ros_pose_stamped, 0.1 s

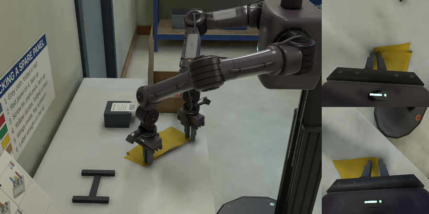R 386 4 816, -1 -1 -100, -71 70 0, 22. L 551 173 816, 0 0 -100, 71 -70 0, 11. Base. Camera 445 1323 1714, 4 -87 -50, -100 -5 0
right_pose: {position: {x: 0.3860, y: 0.0044, z: 0.8164}, orientation: {x: 0.386, y: -0.923, z: 0.002, w: 0.004}}
right_gripper: {position: 0.0218}
left_pose: {position: {x: 0.5512, y: 0.1726, z: 0.8163}, orientation: {x: 0.922, y: 0.386, z: 0.001, w: 0.001}}
left_gripper: {position: 0.0108}
base: {forward: 0.0000, left: 0.0000, turn_left: 0.000}

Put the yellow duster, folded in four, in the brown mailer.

right_pose: {position: {x: 0.3861, y: 0.0046, z: 0.8168}, orientation: {x: 0.386, y: -0.923, z: 0.002, w: 0.003}}
left_pose: {position: {x: 0.5513, y: 0.1722, z: 0.8164}, orientation: {x: 0.922, y: 0.386, z: 0.001, w: 0.001}}
left_gripper: {position: 0.0217}
base: {forward: 0.0000, left: -0.0002, turn_left: 0.000}
